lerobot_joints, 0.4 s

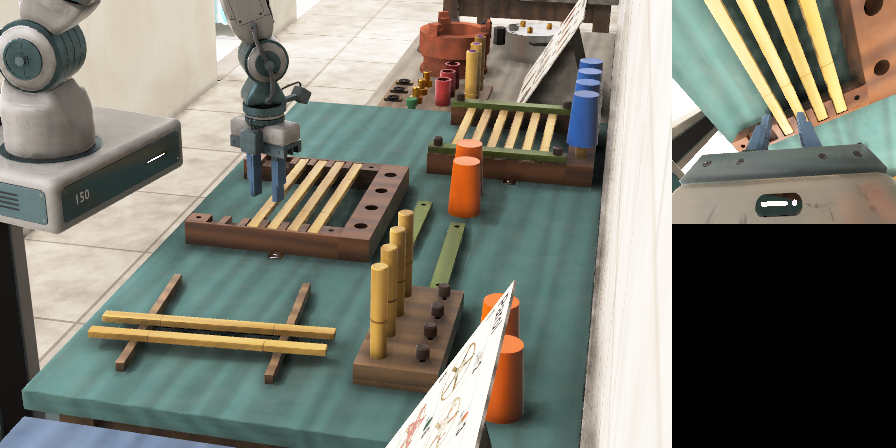R joints -12 29 12 135 -20 18 -39, 386 137 864, 0 0 -100, 99 -16 0, 36. Torso joints 542. Base. Camera 1252 -1343 1542, -41 82 -40, 89 45 0
{"j1.pos": -12.2, "j2.pos": 28.8, "j3.pos": 12.0, "j4.pos": 134.5, "j5.pos": -19.7, "j6.pos": 18.0, "j7.pos": -39.3, "grip.pos": 33, "t1.pos": 542.0, "forward.pos": 0.0, "left.pos": 0.0, "turn_left.pos": 0.0}

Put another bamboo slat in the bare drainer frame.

{"j1.pos": -0.5, "j2.pos": 28.9, "j3.pos": 9.1, "j4.pos": 133.5, "j5.pos": -16.0, "j6.pos": 18.4, "j7.pos": -40.3, "grip.pos": 33, "t1.pos": 542.0, "forward.pos": -0.1, "left.pos": 0.0, "turn_left.pos": 0.0}
